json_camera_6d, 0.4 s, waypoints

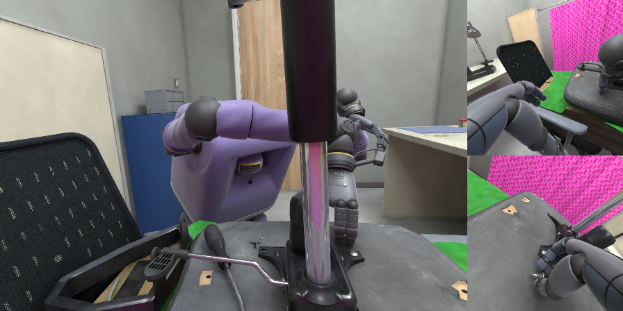R 213 146 461, 6 98 21, -40 21 -89, 15, tips 17 25 106, 26 55 106, 7 55 106. L 354 -17 676, -34 93 -15, -63 -10 77, 83, tips 17 11 104, 26 -92 107, 7 -92 107. Camera 1001, -6 -98 -21
{"right": {"position": [0.213, 0.146, 0.461], "rotation": [0.915, 0.032, -0.403, -0.400, 0.213, -0.891], "gripper": 0.015, "thumb": [0.017, 0.025, 0.106], "index": [0.026, 0.055, 0.106], "middle": [0.007, 0.055, 0.106]}, "left": {"position": [0.354, -0.017, 0.676], "rotation": [-0.697, -0.355, -0.623, -0.634, -0.101, 0.767], "gripper": 0.083, "thumb": [0.017, 0.011, 0.104], "index": [0.026, -0.092, 0.107], "middle": [0.007, -0.092, 0.107]}}

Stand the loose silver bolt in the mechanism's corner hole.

{"right": {"position": [0.212, 0.147, 0.461], "rotation": [0.914, 0.035, -0.405, -0.403, 0.208, -0.891], "gripper": 0.001, "thumb": [0.017, 0.033, 0.105], "index": [0.026, 0.049, 0.106], "middle": [0.007, 0.049, 0.106]}, "left": {"position": [0.354, -0.017, 0.676], "rotation": [-0.698, -0.355, -0.622, -0.633, -0.100, 0.767], "gripper": 0.083, "thumb": [0.017, 0.011, 0.104], "index": [0.026, -0.092, 0.107], "middle": [0.007, -0.092, 0.107]}}
